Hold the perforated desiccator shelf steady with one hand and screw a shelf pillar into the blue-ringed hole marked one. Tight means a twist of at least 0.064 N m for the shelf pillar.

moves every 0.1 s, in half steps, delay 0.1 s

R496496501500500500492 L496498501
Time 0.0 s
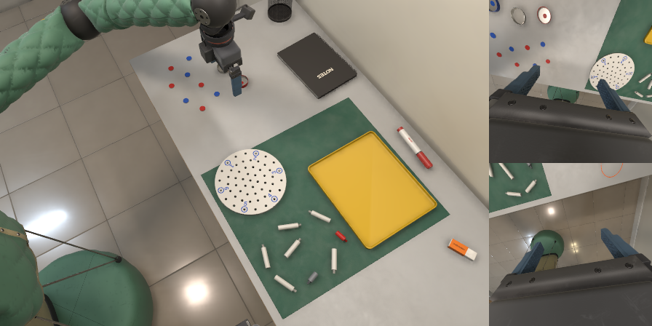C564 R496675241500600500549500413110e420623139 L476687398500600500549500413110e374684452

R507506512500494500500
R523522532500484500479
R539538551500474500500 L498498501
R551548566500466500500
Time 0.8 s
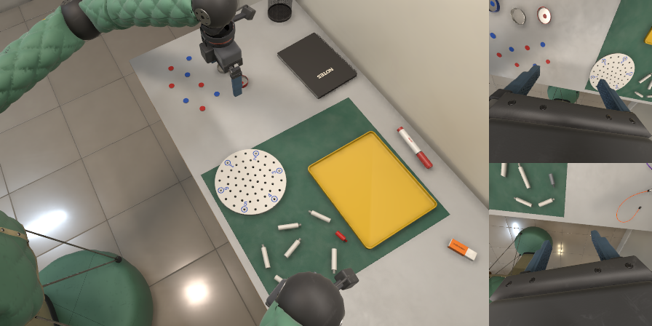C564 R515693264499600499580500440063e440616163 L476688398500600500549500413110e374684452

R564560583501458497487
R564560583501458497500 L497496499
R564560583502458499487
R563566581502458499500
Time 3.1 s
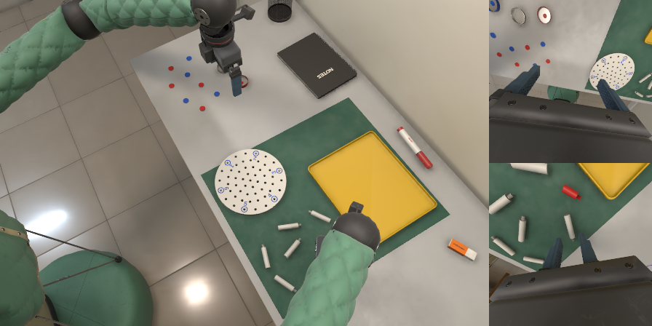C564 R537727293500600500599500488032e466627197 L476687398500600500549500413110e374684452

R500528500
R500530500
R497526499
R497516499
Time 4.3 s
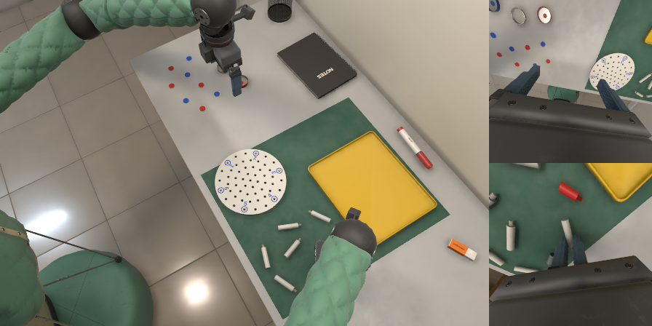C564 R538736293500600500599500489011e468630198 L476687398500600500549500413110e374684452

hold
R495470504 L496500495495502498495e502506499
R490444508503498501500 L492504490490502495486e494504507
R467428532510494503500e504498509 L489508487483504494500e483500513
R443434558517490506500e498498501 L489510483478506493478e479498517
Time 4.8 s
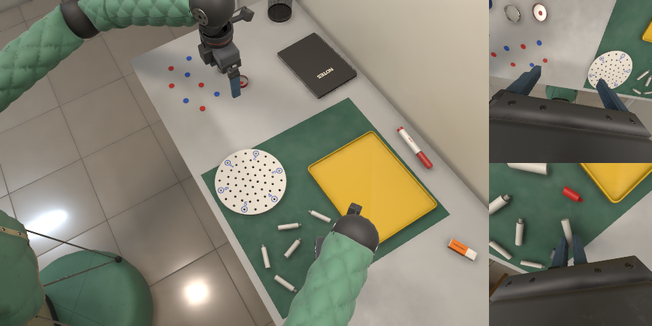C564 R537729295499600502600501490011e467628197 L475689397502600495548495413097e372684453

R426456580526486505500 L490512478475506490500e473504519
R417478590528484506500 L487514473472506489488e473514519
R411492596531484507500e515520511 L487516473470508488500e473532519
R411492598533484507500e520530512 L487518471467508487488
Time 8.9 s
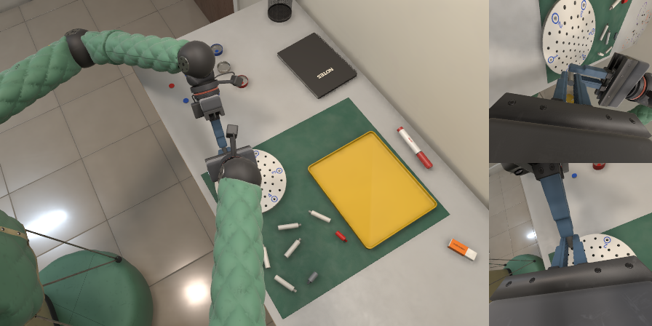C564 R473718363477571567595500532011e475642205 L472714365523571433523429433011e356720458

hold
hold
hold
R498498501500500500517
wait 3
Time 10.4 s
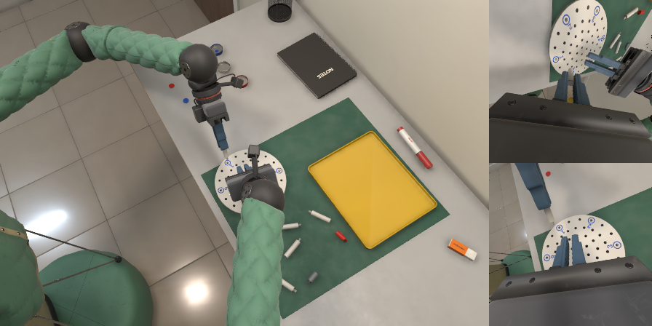C564 R485725352476570567594501533008e474645197 L473716364518582446540444427011e362711457

R503528497 L499506496540468527500
L499508496542466525500
R496500501 L499510496540468521500
R496498501 L499510498536472516500
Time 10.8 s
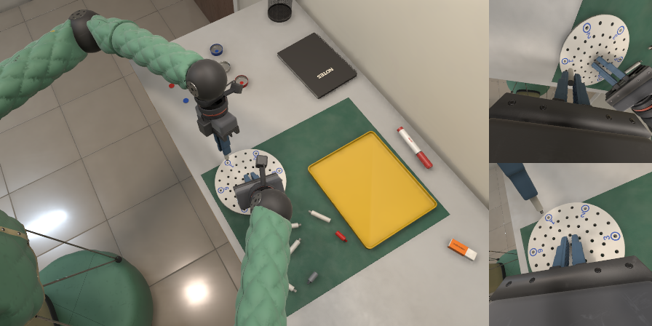C564 R488732351476570567595501533008e475649197 L473718363508597476566477428011e373696452

L497512499530478512500e538464470
L497518499520484507500
L498516501512490504500
hold
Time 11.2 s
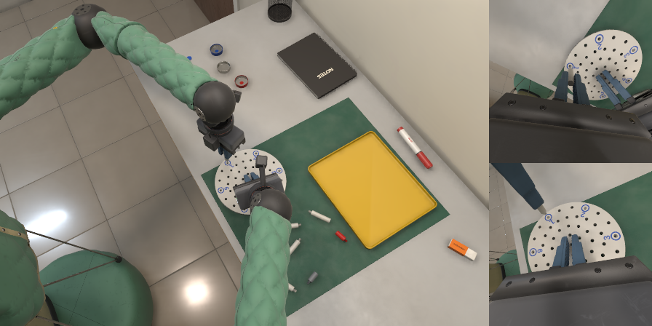C564 R488732351477570567595501533008e475649198 L473722363500600498578499438011e380688446

hold
hold
R497500499
R497504499
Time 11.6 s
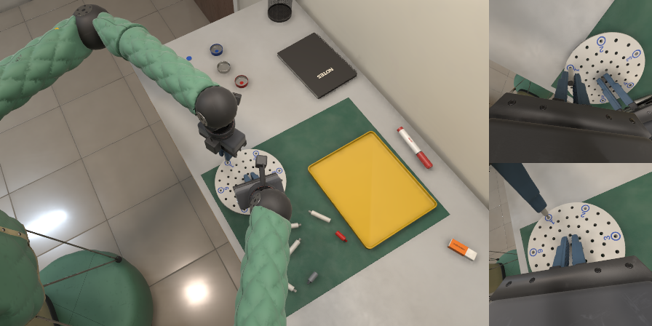C564 R488732351477571567595500533008e475649197 L473723363500600500579500439011e381688446

R498508501
R496510501
hold
hold
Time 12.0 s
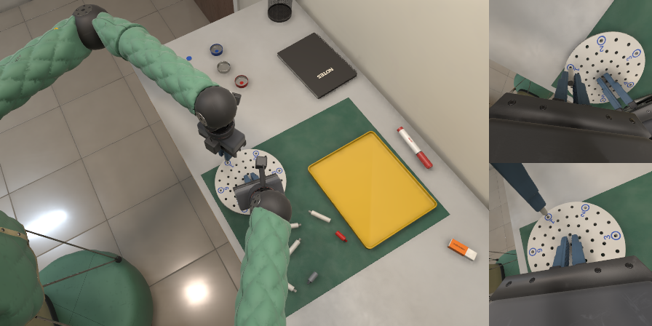C564 R488732351477570567595500532008e475650197 L473723362500600500579500439011e381688446

L498500501
L498504501
L498506501
R498508501497500499500 L498506501
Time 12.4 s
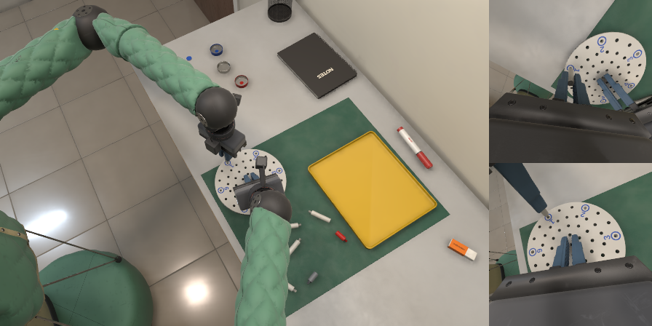C564 R488732351477570568595500533008e476650197 L473724363499600500579500439011e381688446

R498506501 L498506501
L498504501
hold
hold
R496508501
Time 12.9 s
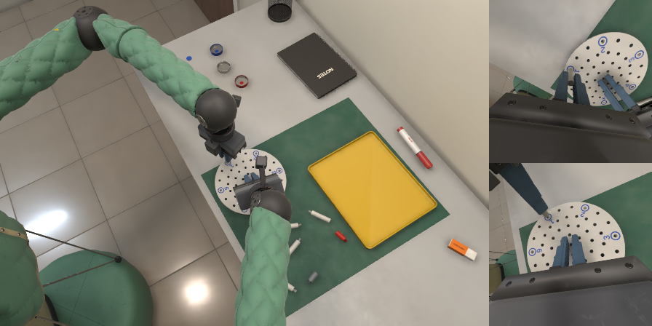C564 R488732351477570567595500532008e475650198 L473725363500600500579500439011e381689446

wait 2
L498500501500518500500
L498500501500548500500
L499500503498570501500
L499500503498576501500
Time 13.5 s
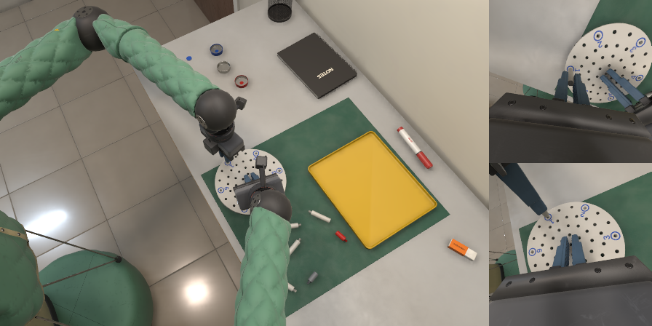C564 R488732351477570567595500532008e476650198 L473725363500600500563500423011e381689446

L498500501500576500500
L498500501500576500500
L498502501500576500500
L498502501500580500500
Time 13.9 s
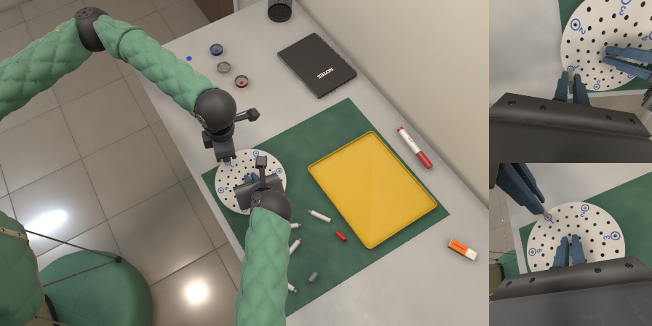C564 R488732351477570567595500532008e476650198 L473725363500600500505500400011e381690446

L498500501501578502500
L498500501501578502500
L498502501500578500500
L498502501500578500500
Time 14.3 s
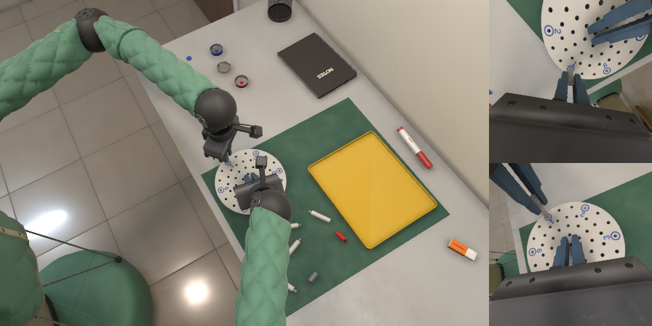C564 R488732351477570567595500532008e476650198 L473725363500600500450500413011e381691446

L498500501501576502500
L498500501501578502500
L498500501500578500500
L498500501500578500500
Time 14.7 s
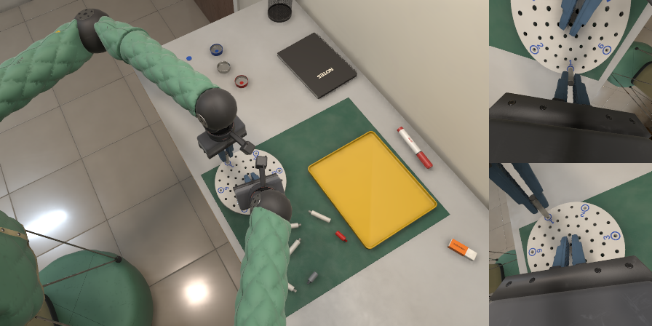C564 R488732351477570567595500532008e475650198 L473725363500600500415500447011e381691446

L498502501502580499500
L498500501502578499500
L498500501500578500500
L498500501500578500500
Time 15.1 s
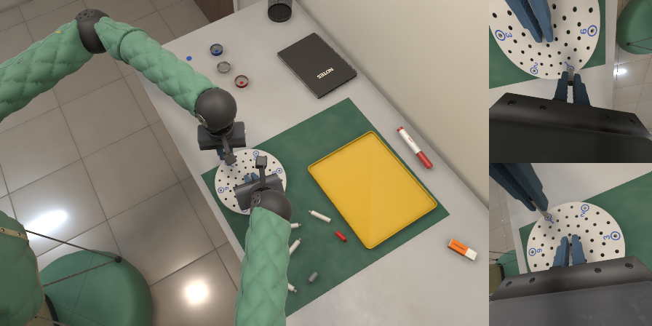C564 R488732351477570567595500532008e475650198 L473725363500600500400500501011e381692446

L498500501502580499500
L498500501502580499500
L498500501502578499500
L498502501500576500500
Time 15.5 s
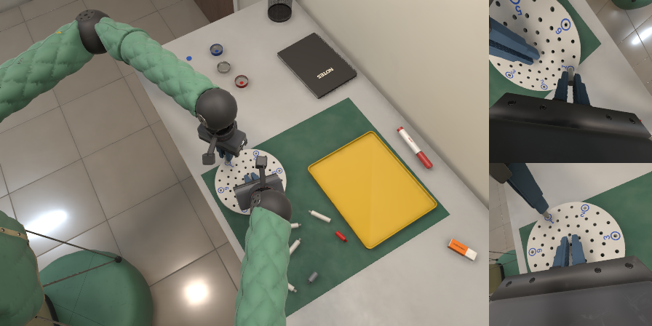C564 R488732351477570567595500532008e475650197 L473725363500600500417500556011e381692446

L498500501500576500500
L498500501501576497500
L498502501501580497500
L498500501500578500500
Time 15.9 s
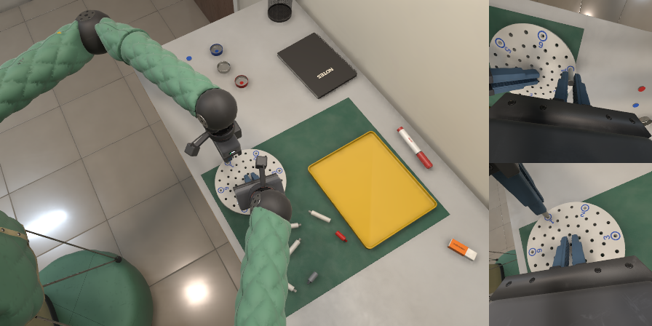C564 R488732351477570567595500532008e475650198 L474725363500600500459500591011e381692446

L498500501500578500500
L498502501499578498500
L496500501499580498500
L496500501499578498500
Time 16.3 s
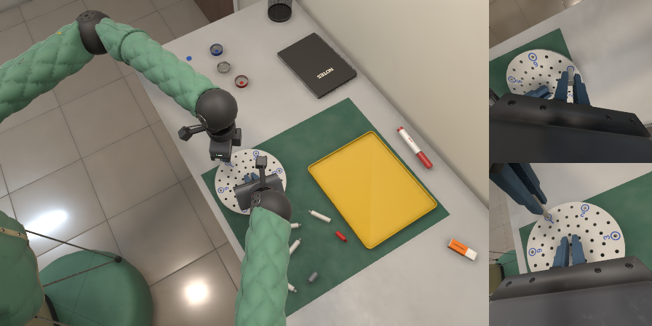C564 R488732351477570567595500532008e475650198 L474725363500600500516500599011e381693445

L498500501500570500500
L498500501500542500500
hold
hold
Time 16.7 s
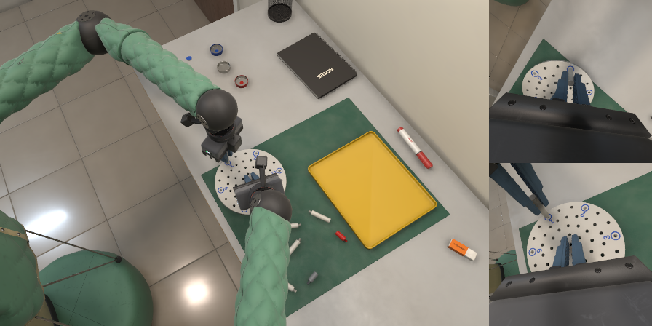C564 R488732351477570567595500532008e475650198 L474725363500600500553500585011e381693445

L496500501499502498510
L496500501499502498508
L498500501500500500500
hold
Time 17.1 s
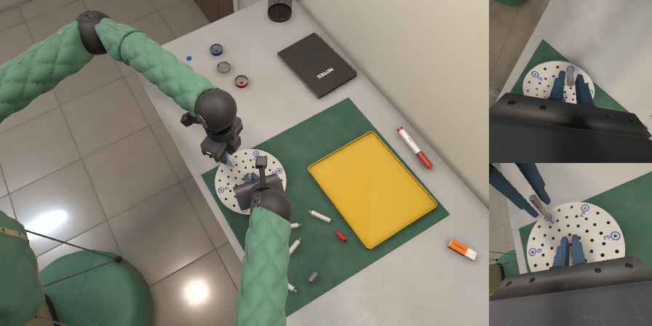C564 R488732351477570567595500532008e475650198 L473726363500600500554500584020e381693446

hold
L496498501499472498500e503502497
L496498501499426498500
L498498501500396500500
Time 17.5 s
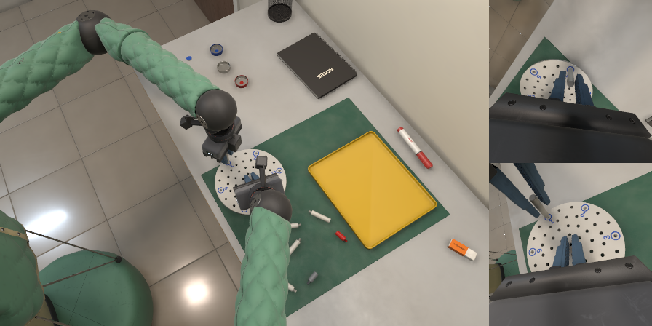C564 R488732351477570567595500532008e476649198 L473726363500600500541500591019e381693446

L498498501500386500500e508506493
L498496501500388500500
L496496501500386500500
R496506501 L498498501500386500500
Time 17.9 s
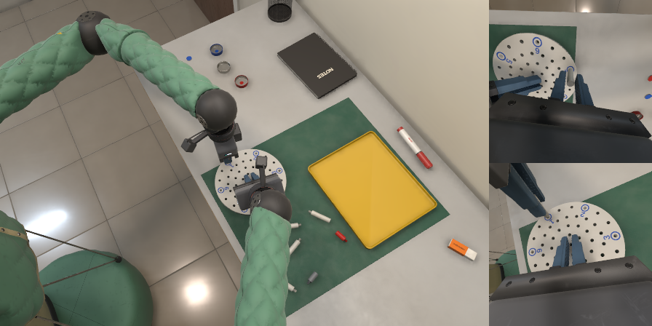C564 R488732351477570567595500532008e475650197 L473726363500600500460500592019e381693446

L498498501500388500500e506510493
R496508500 L498498501500388500500
L496496501500388500500
L496498500500388500500e506510493
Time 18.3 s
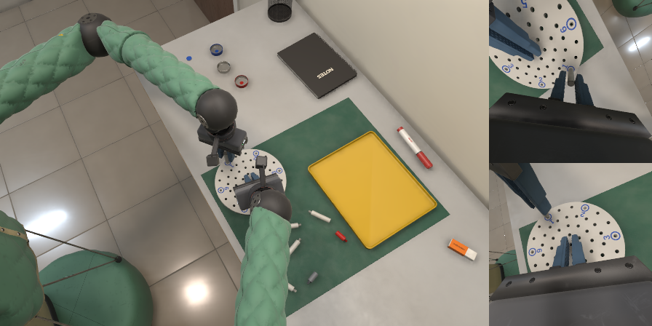C564 R488732351477570567595500532008e475649197 L474726363500600500402500522019e381695445

L497498499500386500500
L498498501500388500500
L498498501500388500500
L498496501500388500500e506508493
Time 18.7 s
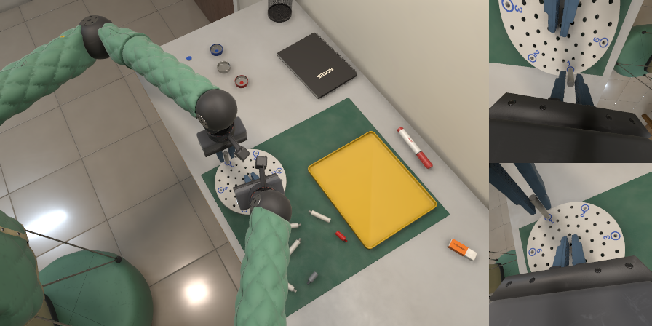C564 R488732351477570568595500532008e476649197 L473726363500600500413500450019e381696445

L498498501500386500500
L496498501500388500500
L496498501500388500500
L498496501500386500500e506510493
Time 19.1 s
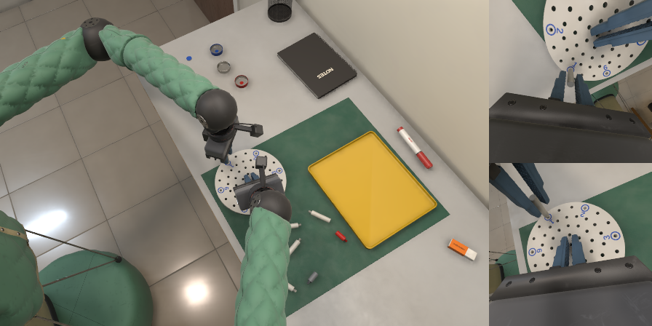C564 R488732351477570568595500532008e476649197 L473726363500600500489500401019e382699444

L497498499500388500500
L497496499500388500500
L498498501500388500500
L498498501500388500500e504512494
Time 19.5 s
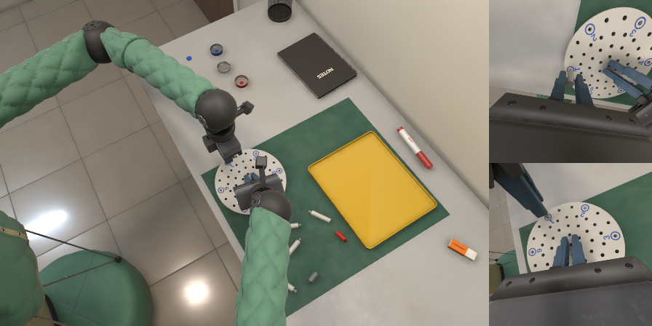C564 R488732351477570568595500532008e475650197 L473726363500600500558500418019e382700444

L498498501500386500500
L498496501500386500500
L497498499500388500500
L497498499502390499500e502516495
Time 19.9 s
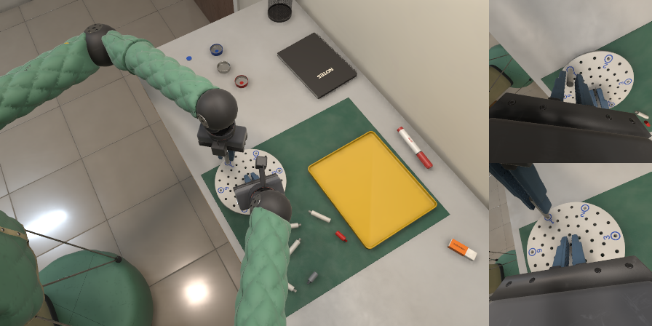C564 R488732351477570568595500532008e475649197 L474726363500600500599500489019e382702443

L498496501501406497481
L498496501499446498500
hold
L498498501500498500500
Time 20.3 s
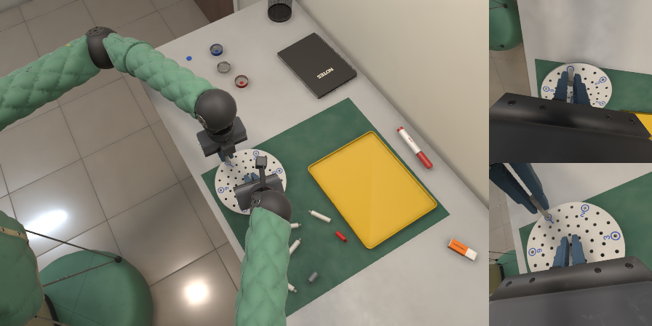C564 R488732351477570568595500532008e476649197 L474726363501600500591500542011e382705443

L498498501500518500500
L498498501500560500500
L498498501500598500500e504490499
L498498501500612500500
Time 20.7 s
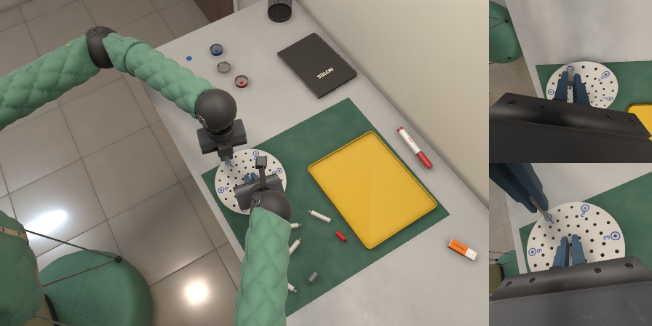C564 R488732351477570568595500532008e476649197 L473726363500600500600500505011e382703443

L498498501500614500500
L498498501500614500500
L498500501500612500500e504488499
L498500501500612500500
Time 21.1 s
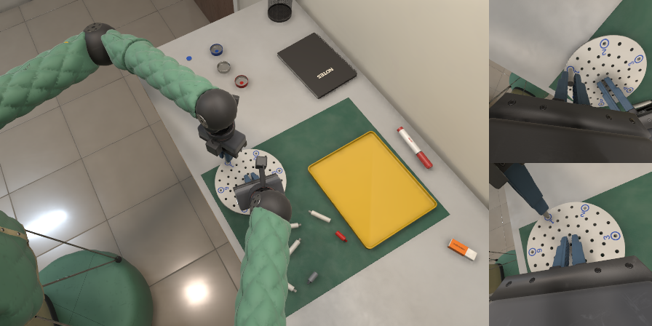C564 R488732351477570568595500532008e475649197 L473726363500600500570500429011e382701444

L498498501500614500500
L498498501500614500500
L498500501500612500500
L498500501500612500500e502492499
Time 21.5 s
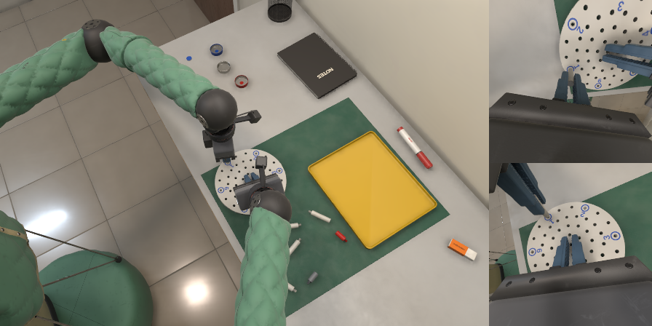C564 R488732351477570568595500532008e475650197 L473726363499600500494500400011e382699444

L498500501500614500500
L498500501500612500500
L498500501500612500500
L498500501500612500500e502492499
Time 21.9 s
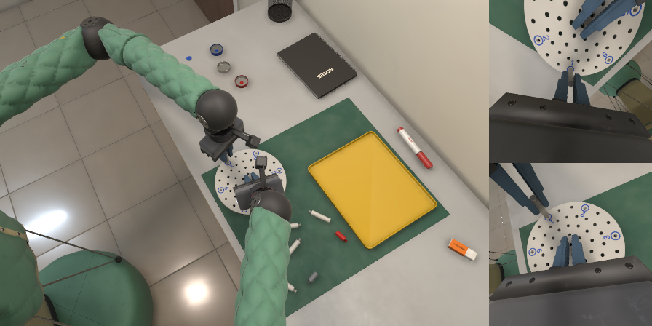C564 R488732351477570568595500532008e476649197 L473726363499600500428500430011e382697444

L498500501500612500500
L498500501500614500500
L498500501500612500500
L498500501500610500500
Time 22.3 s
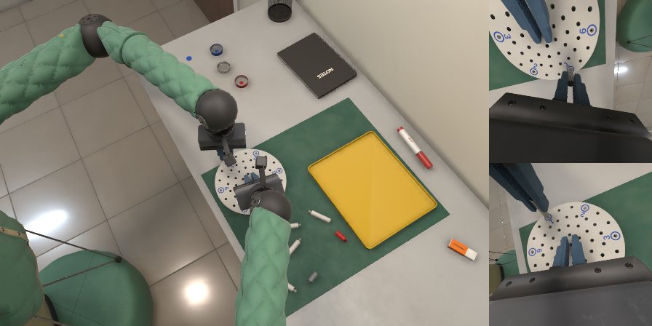C564 R488732351477570568595500532008e476650197 L473726363500600500400500506011e382695445

L498500501500612500500e500498500
L498500501500616500500
L498500501500612500500
L498500501500612500500
